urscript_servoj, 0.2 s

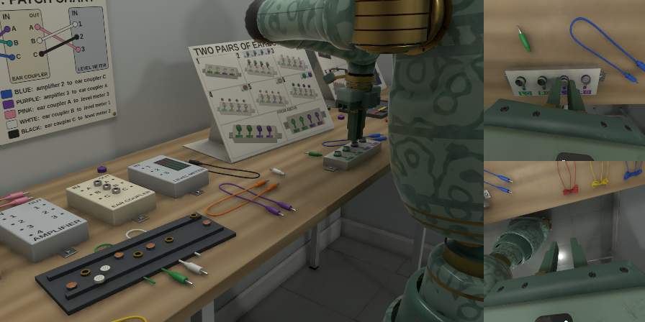R joints 125 100 -104 134 138 -124 63, 308 -415 193, 1 1 -100, 26 -97 -1, 25. L joints 96 0 -106 97 111 -89 125, 377 -64 52, 0 1 -100, 0 -100 -1, 13. Torso joints 286. Base. Camera -367 832 405, 76 -55 -35, -59 -81 0
servoj([2.1768, 1.7514, -1.8219, 2.3387, 2.4050, -2.1654, 1.0990]) # right
rq_move(198) # right
servoj([1.6806, -0.0047, -1.8499, 1.6984, 1.9393, -1.5612, 2.1825]) # left
rq_move(224) # left
set_torso([0.286])
set_base([0.000, 0.000, 0.0000])

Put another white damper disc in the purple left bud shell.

servoj([1.6704, -0.0049, -1.8562, 1.6955, 1.9262, -1.5551, 2.1805]) # left
rq_move(228) # left
